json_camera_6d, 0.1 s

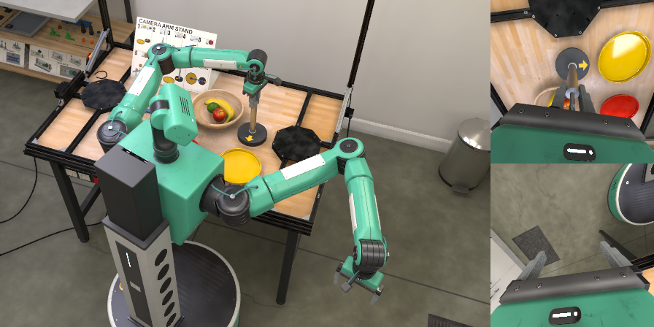R 331 382 1542, -4 66 75, -84 -43 34, 110. L 36 -245 2069, -3 66 75, -56 61 -56, 24. Base. Camera 1584, 4 -66 -75
{"right": {"position": [0.331, 0.382, 1.542], "rotation": [-0.546, 0.616, -0.568, -0.837, -0.432, 0.337], "gripper": 0.110}, "left": {"position": [0.036, -0.245, 2.069], "rotation": [0.828, 0.440, -0.347, -0.559, 0.611, -0.560], "gripper": 0.024}, "base": [0.000, 0.000, 0.000]}

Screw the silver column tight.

{"right": {"position": [0.331, 0.382, 1.543], "rotation": [-0.546, 0.616, -0.568, -0.837, -0.431, 0.337], "gripper": 0.110}, "left": {"position": [0.038, -0.241, 2.073], "rotation": [0.485, 0.664, -0.570, -0.874, 0.343, -0.345], "gripper": 0.017}, "base": [0.000, 0.000, 0.000]}
